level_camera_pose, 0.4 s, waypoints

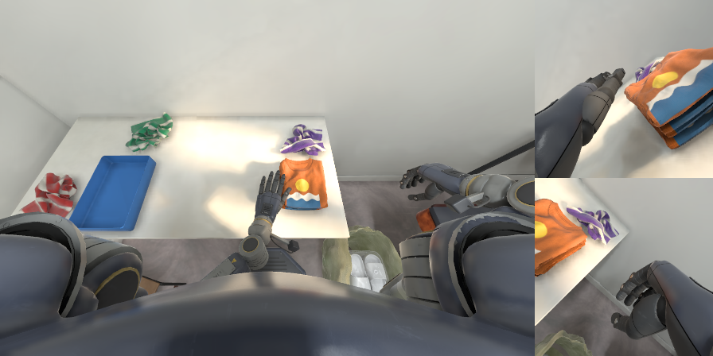R 405 467 207, 0 100 0, -17 0 98, 18, tips 15 30 124, 21 63 125, 4 63 125, -13 64 122, -28 66 109. L 29 631 239, 12 87 48, -21 50 -84, 30, tips 56 -104 75, 26 -144 97, 4 -153 102, -17 -145 97, -40 -123 85. Base. Head 0 62. Camera 730, 0 88 47, 100 0 0
R601617302500600500483500598018t500500500i500500500m500500500r500500500l500500500 L507658310512587548479550416030t500500500i500500500m500500500r500500500l500500500 B500500500 E500500

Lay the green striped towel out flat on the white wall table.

R601617302500600500483500598019i500501500m500501500 L504657310512587548479550416030
